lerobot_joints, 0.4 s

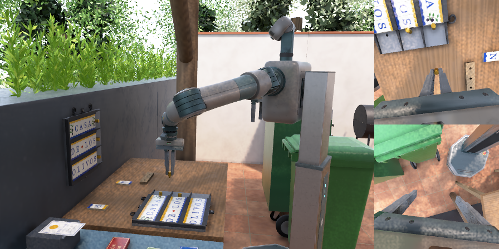R joints 91 88 -96 142 -94 87 -126, 345 -415 1036, 0 0 -100, 0 100 0, 128. L joints 61 74 -86 117 71 -72 -19, 447 436 873, 0 0 -100, 90 43 0, 14. Torso joints 801. Base. Camera -401 1556 1367, 55 -82 -18, -83 -56 1
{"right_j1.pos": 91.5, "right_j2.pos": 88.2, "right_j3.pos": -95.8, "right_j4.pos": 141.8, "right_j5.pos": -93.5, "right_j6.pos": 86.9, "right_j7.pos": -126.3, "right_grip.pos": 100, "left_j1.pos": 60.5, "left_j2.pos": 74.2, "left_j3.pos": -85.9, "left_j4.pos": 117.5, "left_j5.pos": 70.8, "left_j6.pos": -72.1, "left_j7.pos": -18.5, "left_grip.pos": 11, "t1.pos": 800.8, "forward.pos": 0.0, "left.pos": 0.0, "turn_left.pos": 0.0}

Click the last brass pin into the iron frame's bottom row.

{"right_j1.pos": 91.5, "right_j2.pos": 88.2, "right_j3.pos": -95.8, "right_j4.pos": 141.7, "right_j5.pos": -93.5, "right_j6.pos": 86.9, "right_j7.pos": -126.3, "right_grip.pos": 100, "left_j1.pos": 54.0, "left_j2.pos": 87.5, "left_j3.pos": -88.2, "left_j4.pos": 129.0, "left_j5.pos": 65.8, "left_j6.pos": -65.0, "left_j7.pos": -17.7, "left_grip.pos": 0, "t1.pos": 800.8, "forward.pos": -0.1, "left.pos": 0.0, "turn_left.pos": 0.0}
